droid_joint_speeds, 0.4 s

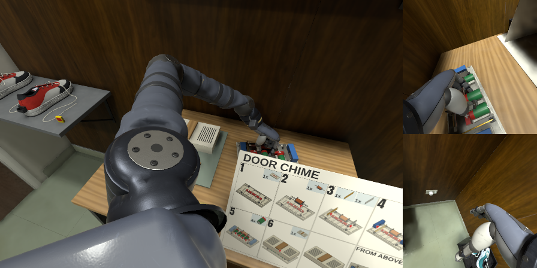R joints 93 38 -57 85 -117 97 -142, 631 -227 1202, 0 0 -100, 100 0 0, 96, tips 15 -12 123, 21 106 124, 4 106 125, -13 107 122, -28 104 102. L joints 75 77 -108 82 140 -33 -49, 487 431 817, -11 -26 -96, -91 41 -1, 10, tips 15 -27 125, 15 -61 125, 6 -45 63, -10 -43 56, -22 -42 51. Torso joints 698. Head 69 45. Camera 79 76 1412, 25 66 -71, 93 -36 0

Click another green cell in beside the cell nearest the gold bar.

[0.00, 0.00, 0.00, 0.00, 0.00, 0.00, 0.00, 0.00, 0.000, 0.000, 0.000, 0.000, 0.000, 0.000, 0.000, 0.000, 0.000, 0.000, 0.000, 0.000, 0.000, 0.000, 0.000, -0.04, -0.01, 0.01, -0.02, 0.04, 0.01, -0.04, 1.00, 0.000, 0.000, 0.000, 0.000, 0.000, 0.000, 0.000, 0.000, 0.000, 0.000, 0.000, 0.000, 0.000, 0.000, 0.000, 0.000, 0.00, 0.00]
